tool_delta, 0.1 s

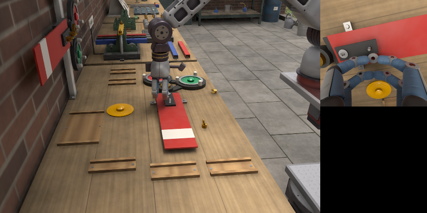R -2 468 963, 0 100 0, -8 0 -100, 16, tips 18 -16 132, 18 15 131, -18 7 128, -18 -7 128. Base. Camera 522, 0 47 88, 100 1 0

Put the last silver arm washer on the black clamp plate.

R503491502501501500485t500505497i500492497m500500501r500500501 B500500500
